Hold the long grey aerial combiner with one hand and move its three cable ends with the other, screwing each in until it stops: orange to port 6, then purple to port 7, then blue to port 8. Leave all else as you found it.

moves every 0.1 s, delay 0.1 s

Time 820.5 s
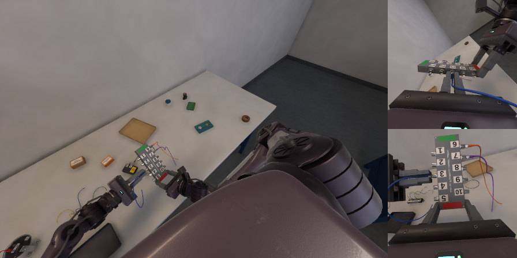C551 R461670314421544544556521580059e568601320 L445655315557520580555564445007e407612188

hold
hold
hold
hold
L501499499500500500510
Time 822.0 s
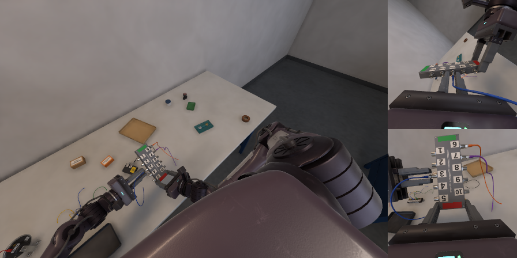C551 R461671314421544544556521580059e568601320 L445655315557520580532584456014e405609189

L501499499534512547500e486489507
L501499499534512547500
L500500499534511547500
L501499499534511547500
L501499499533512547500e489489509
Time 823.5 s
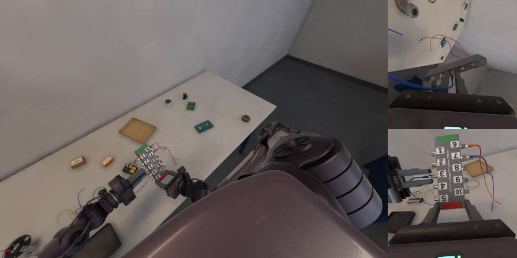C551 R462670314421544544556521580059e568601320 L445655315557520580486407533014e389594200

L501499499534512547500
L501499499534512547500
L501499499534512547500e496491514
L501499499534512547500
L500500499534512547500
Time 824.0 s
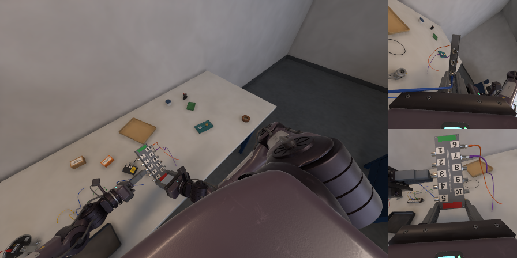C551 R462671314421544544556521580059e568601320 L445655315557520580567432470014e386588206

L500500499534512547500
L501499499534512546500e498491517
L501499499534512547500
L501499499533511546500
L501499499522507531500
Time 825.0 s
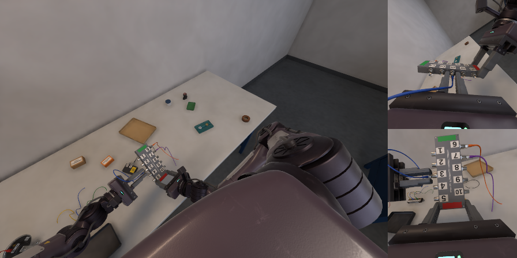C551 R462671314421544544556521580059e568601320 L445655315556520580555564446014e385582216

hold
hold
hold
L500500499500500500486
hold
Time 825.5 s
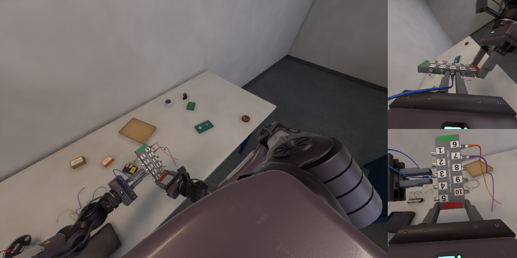C551 R462671314421544544556521580059e568601320 L445655315557520580555564446014e385582215

L501499499
hold
hold
hold
L500499499498499498500
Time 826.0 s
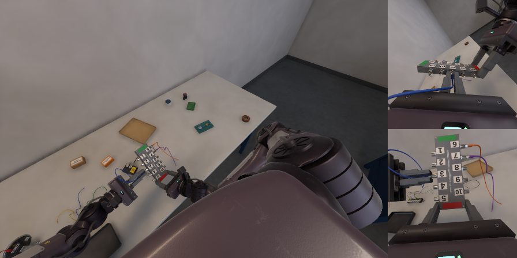C551 R462670314421544544556521580059e568601320 L445655315557520580555564446007e385582215

L500499499487496482500
L500499499474491464500
L501499498468488455500e502508489
L501499498467488453500
L501499499467488453500
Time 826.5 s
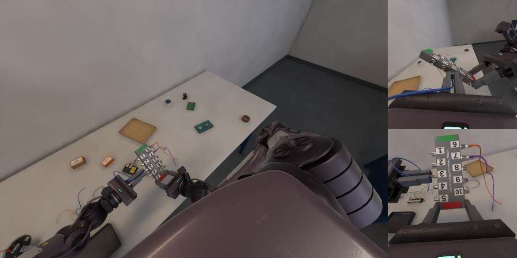C551 R462671314421544544556521580059e568601320 L445655315557520580579513441007e385584212

L500499499467488453500
L500499499466488453500
L501499499466489453500
L501499499467489453500e503508492
L501499498467488453500
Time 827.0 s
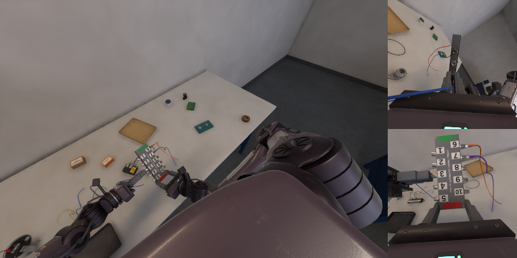C551 R462671314421544544556521580059e568601320 L445655315557520580554418482007e387590204

L501499499467488454500
L501499499466488453500
L501499499466489453500
L501499499467489453500e506507494
L501499499467488453500
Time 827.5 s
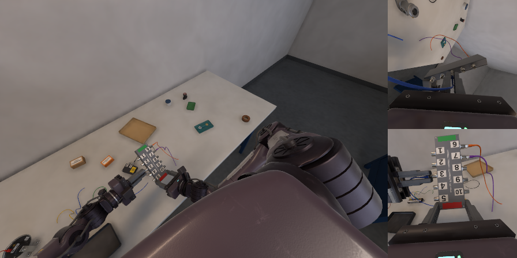C551 R462670314421544544556521580059e568601320 L445655315557520580468416544007e390595199

L501499499467488453500
L501499499466488453500
L501499499466489453500
L500499499467489453500e507508495
L500499499467488453500
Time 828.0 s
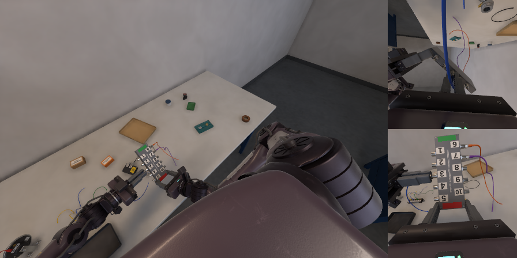C551 R462671314421543544556521580059e568601320 L445655315557520580418509556007e394600194

L500498499467488453500
L501499499467488453500
L501499499467489453500e509509497
L501499499467489453500
L500499500466488453500
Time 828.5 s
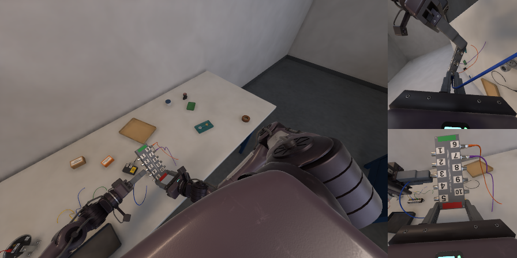C551 R462670314421544544556521580059e568601320 L445655315557520580461592505007e399605191

L500499499466488453500
L500499499467488453500e512510497
L500499499469489455500
L500499499479493471500
L500499499492497490500
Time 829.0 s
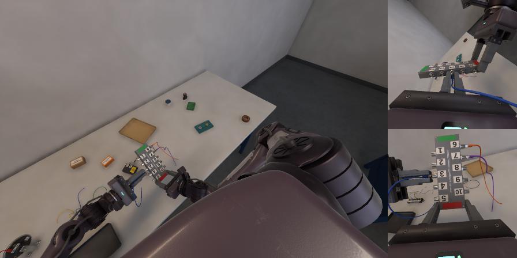C551 R461670314421544544556521580059e568601320 L445655315557520580547572449007e406610188

hold
hold
hold
hold
hold
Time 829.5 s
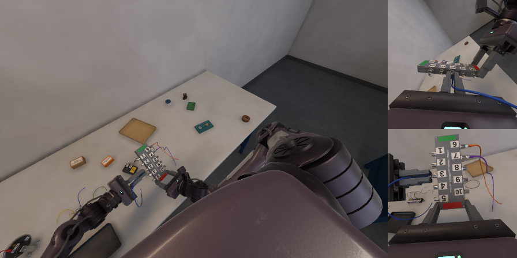C551 R461670314421544544556521580059e568601320 L445655315557520580555563445007e407611188

L501499499500500500510
L501499499500500500507
hold
hold
hold
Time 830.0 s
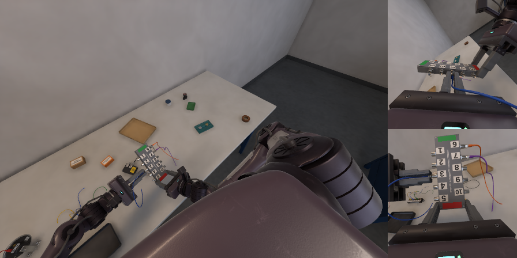C551 R461670314421544544556521580059e568601320 L445655315557520580554563445007e407611188

hold
L500499499508502510500
L500499499522507529500
L500499499531511543500
L501500499533512547500e485488507
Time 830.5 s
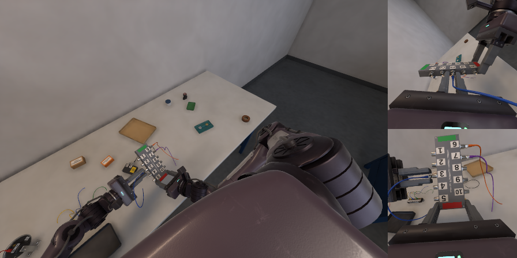C551 R462671314421544544556521580059e568601320 L445655315557520580537581454014e405610188

L501500499533511547500
L500499499534511547500
L501499498534512547500
L501499499534512547500e487489509
L501499499533512547500
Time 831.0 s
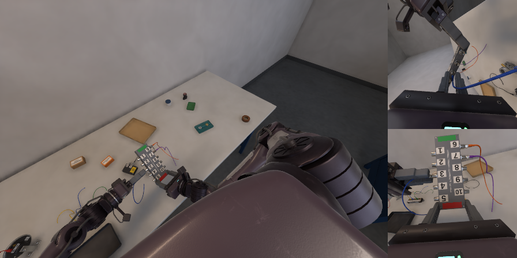C551 R462671314421544544556520580059e568601320 L445655315557520580450585514014e399604191

L500499499533511548500
L501500499534511547500
L501500499534512547500
L500499499534512547500e491489510
L500499499534512547500
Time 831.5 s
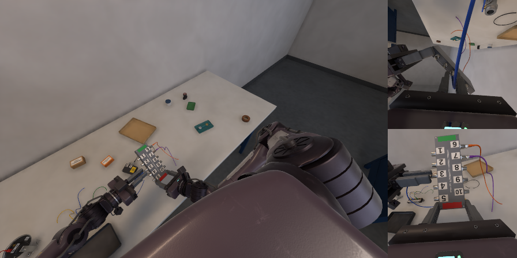C551 R462670314421544544556521580059e568601320 L445655315557520580419494559014e393599195

L500500499533511547500
L501499498533511547500
L501499498534512547500
L501499499534512547500e494490513
L501499500534512547500
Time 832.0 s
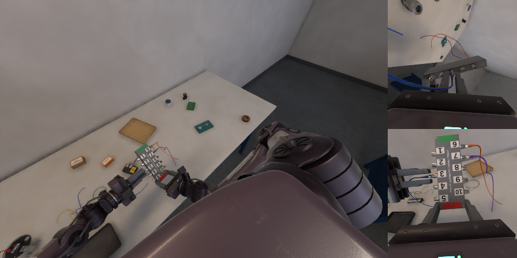C551 R462670314421544544556520580059e568601320 L445655314557520580480409537014e389594199

L501499500534511547500
L501500499534511547500
L501499498534512547500
L501499499534512547500e495490515
L501500499533512547500
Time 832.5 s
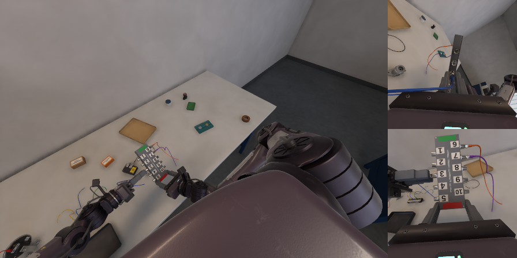C551 R462671314421544544556521580059e568601320 L445655314557520580563428473014e387589205

L500500499533511547500
L500499499534512547500
L501499499534512547500
L501499499534512547500e499491517
L501499499526509536500
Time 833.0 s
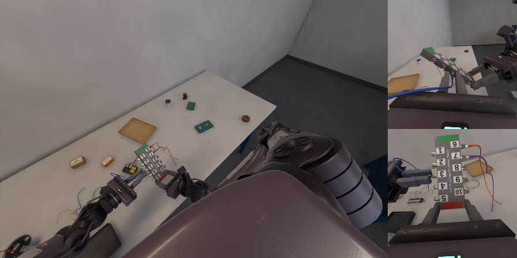C551 R462670314421544544556521580059e568601320 L445655315556520580575528440014e385584212

L501499499512504517500
L501500498503501504500
hold
hold
hold
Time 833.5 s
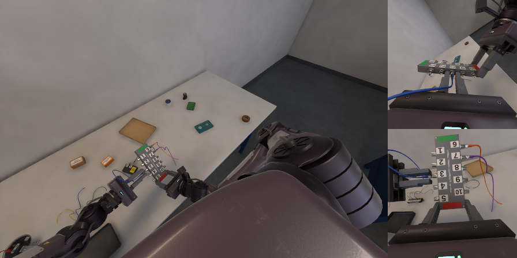C551 R462670314421544544556521580059e568601320 L445655314556520580555564446014e385582215

hold
hold
hold
hold
hold
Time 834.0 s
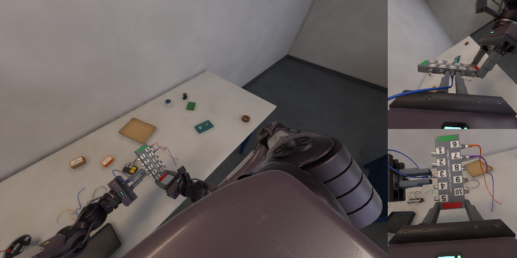C551 R462670314421544544556521580059e568601320 L445655314557520580555563446014e385582215

hold
hold
L501499499500500500486
hold
hold
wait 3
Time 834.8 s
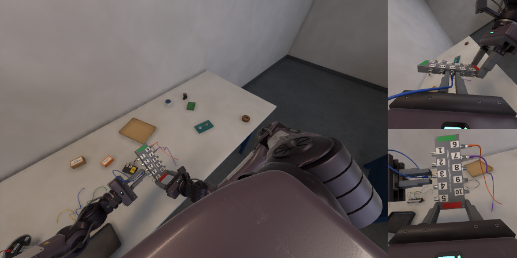C551 R462670314421544544556521580059e568601320 L445655314556520580555563446008e385582215

hold
hold
L500499499493498490500
L500499499480493472500
L500500499471490460500
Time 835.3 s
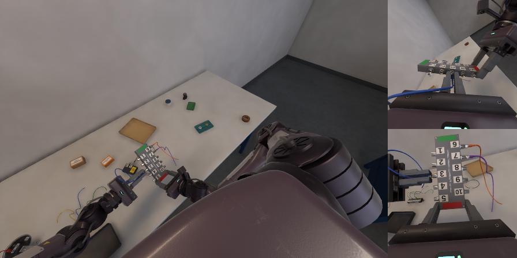C551 R462670314421544544556521580059e568601320 L445655314557520580559558444007e385582215

L501500498468489456500
L501499498468489455500e502507490
L501499498468489455500
L501499499468489455500
L501500499467489455500
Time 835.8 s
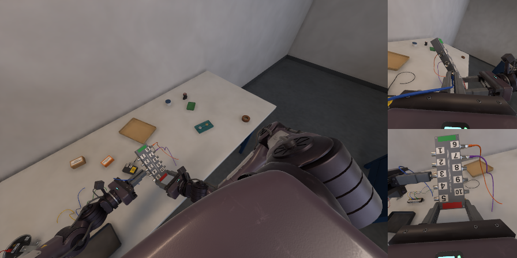C551 R462670314421544544556520580059e568601320 L445655314557520580580462453007e386587208

L501499498468489455500
L501499498468489456500
L501499499468489455500e504507493
L501499499468489455500
L501499499468489455500
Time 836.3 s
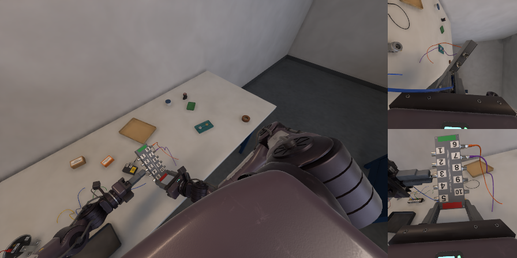C551 R462670314421544544556521580059e568601320 L445655314557520580519402510007e388592202

L501499498468489455500
L501499498468489455500
L501499498468489455500e505507494
L501499499468489455500
L500499499468490455500
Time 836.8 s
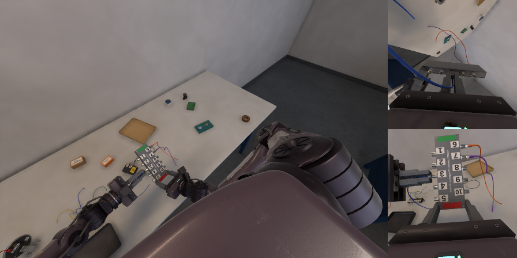C551 R462670314421543543556521580059e568601320 L445655314556520580438445557007e391596197

L500499499468489455500
L500499499468489456500
L501498499468489455500
L500499499468489455500e507508496
L500499499468489455500
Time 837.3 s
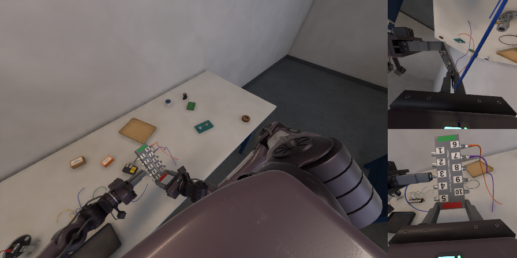C551 R461670314421543544556521580059e568601320 L445655314557520580422545544007e396601192

L500499499468489455500
L500499499468488455500
L500499498468488455500e510508496
L500498498469489456500
L500499499469489456500
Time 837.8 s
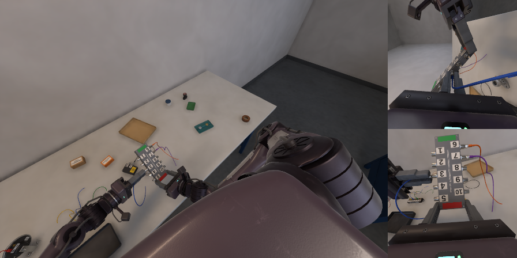C551 R461670314421544543556521580059e568601320 L445655314556520580487598484007e401606189

L500499499468489455500
L500499499468489455500
L500499499475491465500e520515497
L500499498488495483500
hold
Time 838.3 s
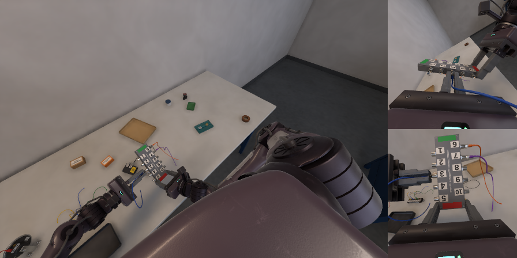C551 R462671314421544544556520580059e568601320 L445655314557520580561555443007e409613187

hold
hold
hold
hold
hold
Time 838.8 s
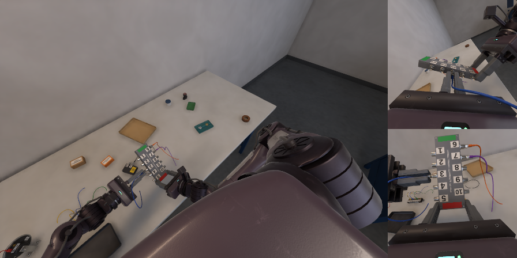C551 R462670314421544544556520580059e568601320 L445655314556520580564551442007e410613187

hold
hold
hold
hold
hold
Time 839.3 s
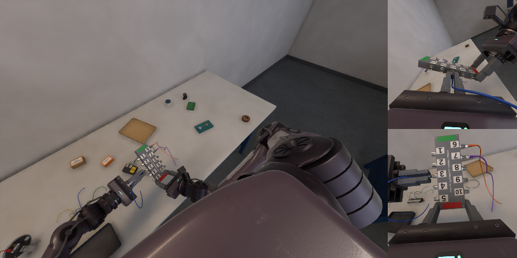C551 R461670314421544544556521580059e568601320 L445655314556520580564551442007e410613187

hold
hold
hold
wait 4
L500499498502501503500e502502501
L499499497504502506500
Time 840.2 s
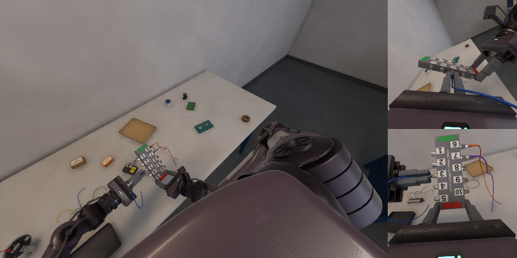C551 R461670314421544544556521580059e568601320 L445655314556520580564551442007e410613187

L497497494507503510500e502500497
L496495490511504514500
R501498500502498500500 L496490483514504518500
R502498502503496499500 L496485477515505521500
R503498505506493498500 L496480472515505522500
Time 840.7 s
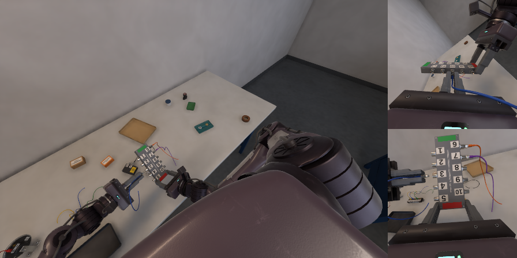C551 R462671314421544543555520581059e569600320 L443653310557520580547572449007e410612182

R504498509510490497500 L496479472514505520500
R505497514514485495500 L498483479511504514500
R506496518516481494500 L499488488507503508500
R506494521519478493500 L499492496
R506493523520476492500 L500495501500500500500
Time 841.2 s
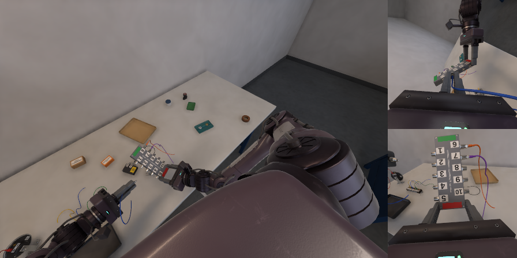C551 R463670321416543532534498594059e573591326 L441644298557520580517592465007e404602171

R503491523521476492500e505470513 L500496501
R501489522521476493500 L500495500499500499500
R498487521521476493500 L499495500499500499500
R496486521520476493500 L499496500499499499500
R493484519520476493500 L500496501
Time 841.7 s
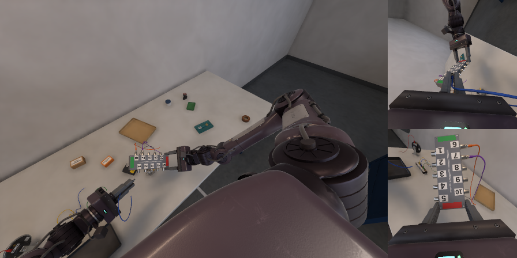C551 R464666333413549509485458590059e576576332 L440642299557520580518592464007e404601171

R492483518520476493500 L500496501500500499500
R489482516520476493500 L499495501500500499500
R487482514520476493500 L499496500499500499500
R486481510520476493500e478481513 L499496500499500499500
R485480508521477492500 L499496500500499499500
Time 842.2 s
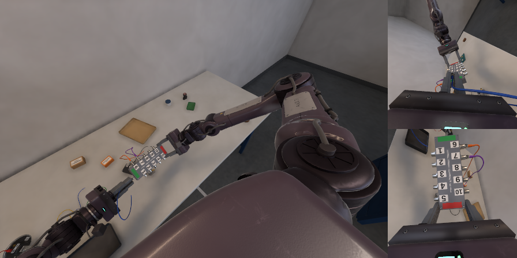C551 R459657343422562491442435549059e571566336 L440640300557520580520591463007e403601171

R483480506521477492500 L500495500500499499500
R482481503520476492500 L500495500499500499500
R482481500519476493500 L500496501499500499500
R481481498519476493500 L500496501
R482483495520476492500e459475504 L500496501499500499500
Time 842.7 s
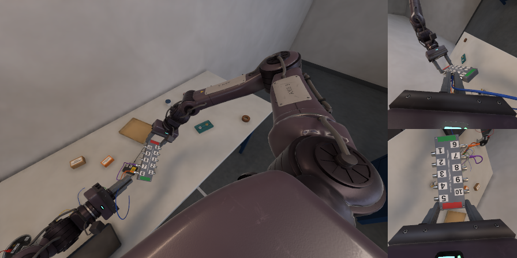C551 R450647346439578487422438489059e557554342 L440637301556520580522590462007e403601171

R482484492520476492500e458474502 L500497501499500498500e497499504
R483485490519477492500 L500498503498499496500e499500507
R484486489518478493500 L501501506496498494500
R489490490515481494500 L504506510493497491500
R491491491512485495500 L505508514491497488500
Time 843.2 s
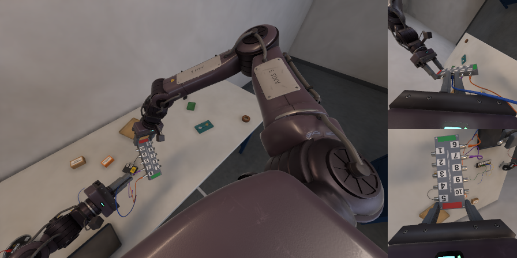C551 R440640343457590496432465435059e537540343 L440637303556520580528587459007e404602173

R495494493508490496500 L505510516490497486500
R497495496504494497500 L504510515489496486500
R499497498501497499500 L502510513489496486500
R501498498500499500500 L501510511490496486500
L500509509491497487500e510512515
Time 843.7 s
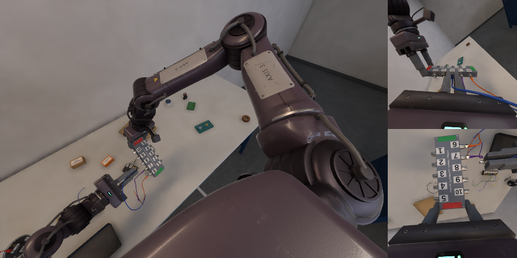C551 R437637340463593502444479420059e529535341 L441643311556520580551567447007e408610181

L499508508491497488500e513513514
R501498499 L500506505493497490500e512510511
L500504502495498494500e508507508
L500502500
hold
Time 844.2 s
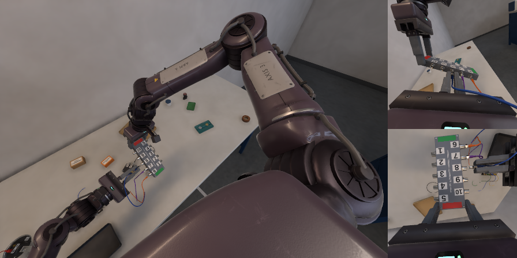C551 R437637340463593502444479420059e529536340 L440647315556520580566547442007e414615186

hold
hold
hold
hold
R501498499500500499500
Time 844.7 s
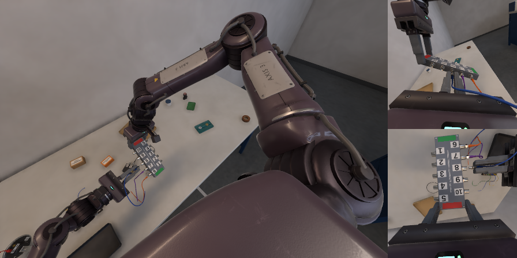C551 R437637340463593502444479420059e529536341 L440647315556521580566547441007e414615186

hold
L501499500
L501499501e505504505
L502500502500500501500e508506506
L503500502e507505506
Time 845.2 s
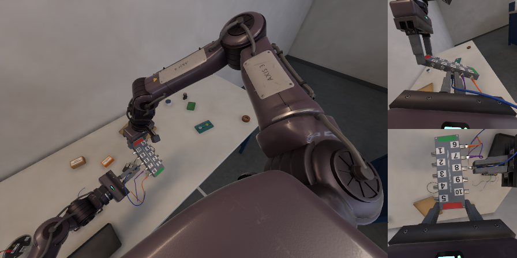C551 R437637340463593502444480420059e528535340 L440647316556521580566547441007e415616187

L504500502e506505506
L503500502e506505506
L503500502e507505507
L503500502e506504507
L503500501
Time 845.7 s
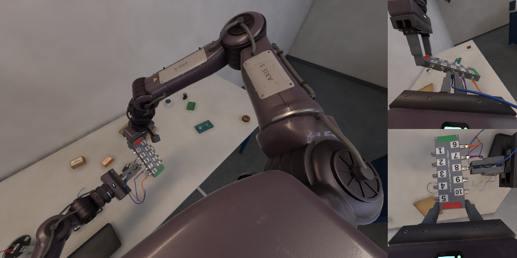C551 R437637340463593502444480420059e528535340 L441647317556521580566547441007e419619189

L502500501
hold
hold
L501499499
hold
R501499498499500500500 L501499499503501504500
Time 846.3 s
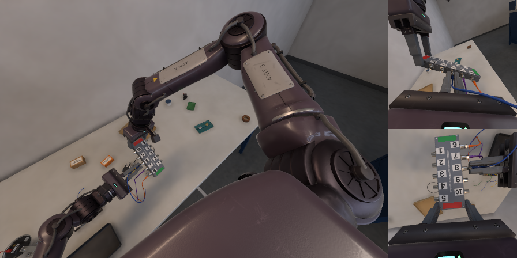C551 R437637340464593502444480420059e528535340 L442647318556521580566547441007e420619190

L501499499514505520500
L501499500527510537500
L501499500533512545500
L501499500533512547500
L501499499533512548500
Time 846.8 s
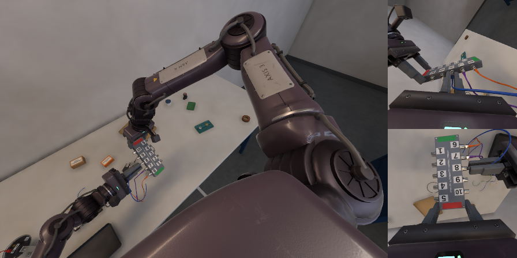C551 R437637340463593502444480420059e528535340 L442648318556521580518591464007e415616189

L501498499534512548500
L501498500534512547500e481487504
L501498500533512547500
L501499500533512547500
L501499500533513547500
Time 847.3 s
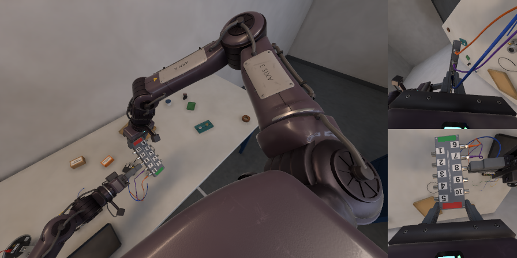C551 R437637340463593502444480420059e528535340 L442648318556521580435571527007e405609189

L501498500534513547500
L502498499534512547500
L502498499534512547500
L501499500533512547500
L501499500533512547500
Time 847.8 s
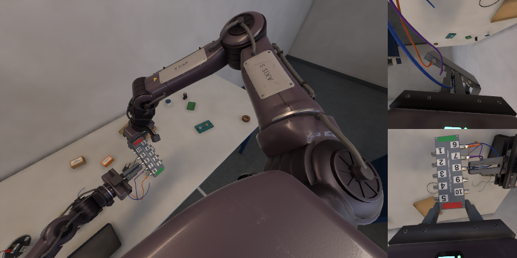C551 R437637340464593502444480420059e528535340 L442648318556521580426470560007e398604190

R501499499 L501499500533512547500e489488509
L502499499534512547500
L501499499534513547500
L502499499533513547500
L502499499533512547500
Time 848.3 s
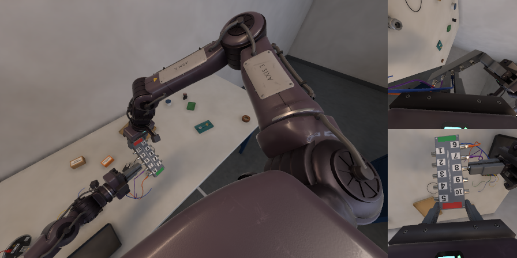C551 R437637340464593502444480420059e528535340 L442648318556521580501403525007e393598194

L502499499534512547500
L501499499534513547500
L501499499533513547500
L501500499533512547500e493490512
L501500499533512547500
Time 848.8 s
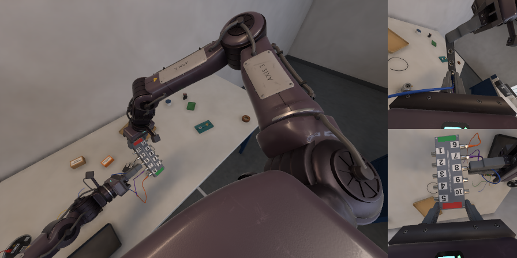C551 R437637340464593502444480420059e528535340 L442647318556521580575446462007e389592197

L501499499533513547500
L502499499533513547500
L502499499531512543500
L501500499519507527500
L501499499507503510500
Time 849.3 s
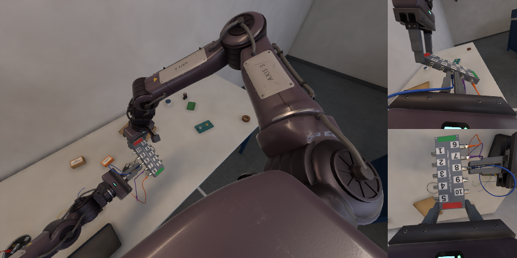C551 R437637340464593502444480420059e528535340 L442647318556521580568543441007e386587202

hold
hold
hold
hold
L502500500
